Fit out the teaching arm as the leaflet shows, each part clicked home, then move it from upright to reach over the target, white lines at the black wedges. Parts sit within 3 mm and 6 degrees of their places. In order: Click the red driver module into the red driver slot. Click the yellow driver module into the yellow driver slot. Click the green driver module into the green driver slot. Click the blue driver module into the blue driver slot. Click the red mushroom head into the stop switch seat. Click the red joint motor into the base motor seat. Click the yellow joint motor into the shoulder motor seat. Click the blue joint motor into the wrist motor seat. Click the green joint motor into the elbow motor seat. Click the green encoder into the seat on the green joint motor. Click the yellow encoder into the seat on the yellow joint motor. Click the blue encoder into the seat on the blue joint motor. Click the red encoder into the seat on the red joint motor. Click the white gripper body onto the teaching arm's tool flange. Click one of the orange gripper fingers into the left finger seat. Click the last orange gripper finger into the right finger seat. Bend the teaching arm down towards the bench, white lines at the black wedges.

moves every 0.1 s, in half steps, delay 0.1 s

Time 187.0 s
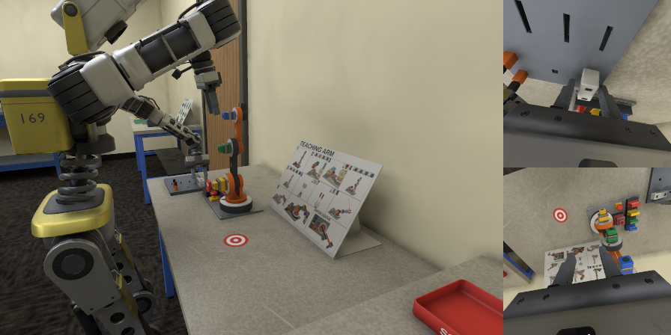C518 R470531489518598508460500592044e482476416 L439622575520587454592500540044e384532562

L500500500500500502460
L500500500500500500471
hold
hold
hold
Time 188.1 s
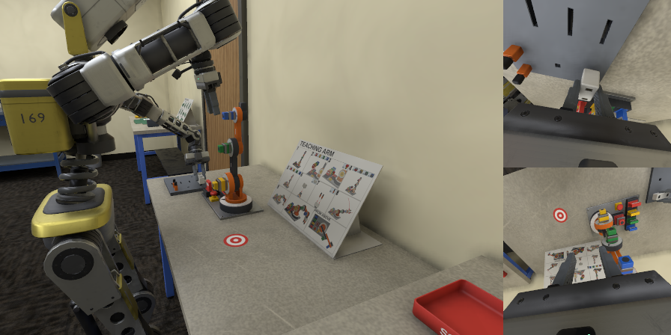C518 R470531489518598508460500592044e482476416 L440615574520587455592500540026e380526564

L529392471e471448509
L535382464e475452507
L536380460
L538380460
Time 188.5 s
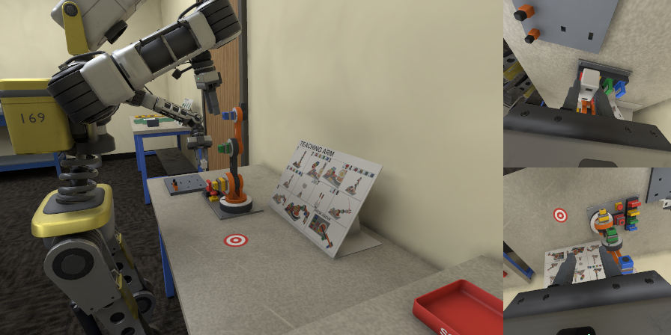C518 R470531489518598508460500592044e482477416 L446592568520587455592500540026e374516565

L540380460
L538380460
L538382460
L540382458
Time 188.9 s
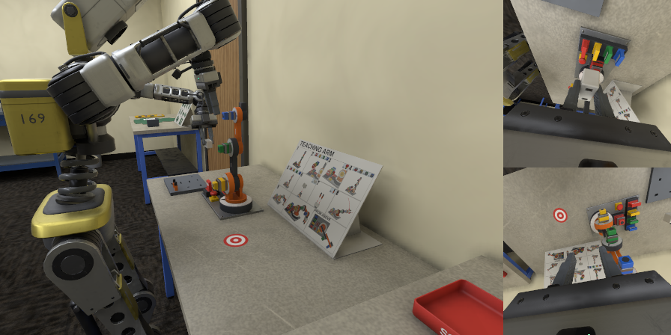C518 R470531489518598508460500592044e482477416 L454566559520587455591500540026e374510565

L540382458
L544384453
L549390449e554458495
L557398442
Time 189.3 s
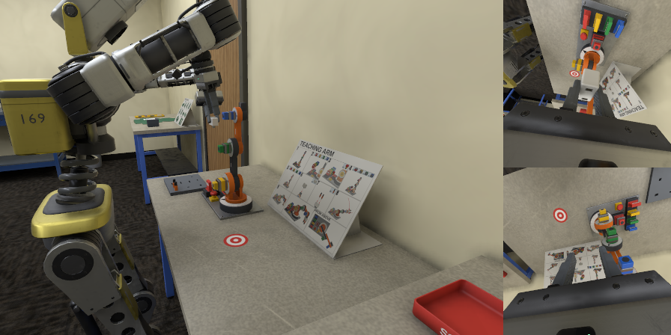C518 R470531489518598508460500592044e482476416 L463541550520587455592500540026e383503565

L562404436
L569414429
L575424424
L575434420
